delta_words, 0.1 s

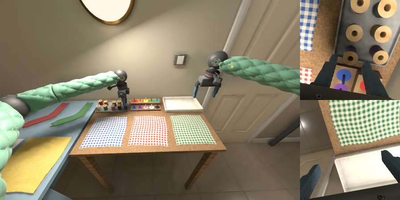R 334 338 520, 0 100 0, -100 0 -4, 110. L -194 460 619, -1 100 0, -3 0 100, 45. Base. Camera 533, 0 58 81, 100 0 0

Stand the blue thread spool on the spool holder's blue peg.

R right 0 L down 19 tipaway 0 close 3
